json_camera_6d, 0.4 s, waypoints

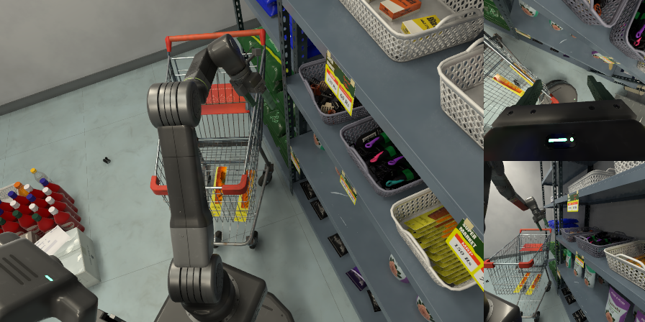R 67 -189 1217, 53 63 57, 61 19 -77, 90. Camera 1920, -14 -57 -81
{"arm": {"position": [0.067, -0.189, 1.217], "rotation": [0.595, -0.753, 0.281, 0.607, 0.192, -0.771], "gripper": 0.090}}

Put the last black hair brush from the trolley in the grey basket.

{"done": true}
